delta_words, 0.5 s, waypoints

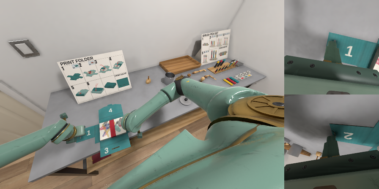R -13 559 301, 16 79 59, -87 39 -30, 0. L -369 566 183, -23 94 25, 94 14 32, 0. Base. Camera 582, 0 76 65, 100 0 0

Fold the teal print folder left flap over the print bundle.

R left 2 down 7 near 1 tipnear 3 tipleft 9 L down 6 away 1 tipaway 0 B500500500
